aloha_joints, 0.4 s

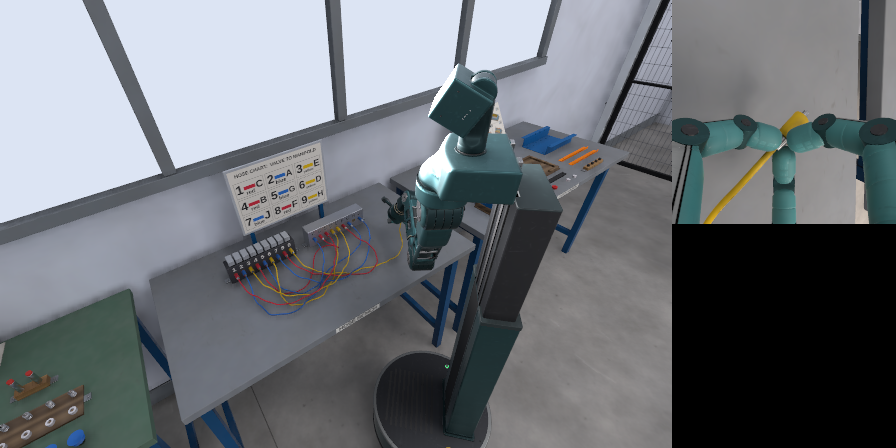R joints 78 18 98 25 -90 78, 195 -504 70, -13 -59 -80, -93 -21 30, 7, tips 0 -11 136, 10 6 134, -11 6 136. Torso joints 717. Base. Camera 143 743 1030, 23 -75 -62, -97 -23 -8
[1.368, 0.318, 1.718, 0.441, -1.564, 1.362, 0.05, 0.000, -0.011, 0.136, 0.010, 0.006, 0.134, -0.011, 0.006, 0.136, 0.717, 0.000, 0.000, 0.000]

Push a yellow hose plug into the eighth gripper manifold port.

[1.323, 0.310, 1.751, 0.548, -1.668, 1.165, 0.00, 0.000, -0.006, 0.133, 0.007, 0.004, 0.132, -0.005, 0.002, 0.132, 0.717, 0.000, 0.000, 0.000]
